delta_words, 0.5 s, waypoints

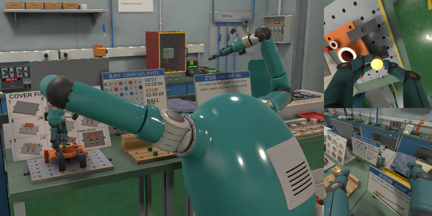R 263 144 1712, -77 42 49, 49 -11 86, 126, tips 0 -75 146, 12 74 147, -12 74 147. L -395 440 1276, 0 100 2, -4 2 -100, 21, tips 0 19 145, 12 -18 146, -12 -20 146. Base. Camera 547, 0 23 97, 100 1 0

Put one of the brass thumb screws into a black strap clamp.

R right 1 L down 13 tipaway 0 close 15t500487495i500509497m500512496 B500500500
